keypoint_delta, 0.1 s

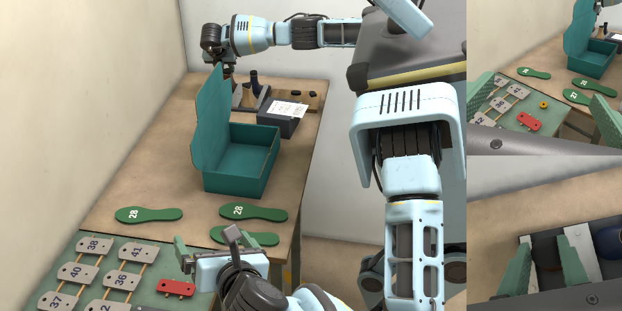R -87 840 1658, 16 82 55, 97 -1 -26, 30. L -85 650 633, -35 25 90, 92 26 28, 110. Base. Camera 934, -4 59 80, 100 8 0

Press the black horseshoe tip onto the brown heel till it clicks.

R500498500529500492470500507 B500500500
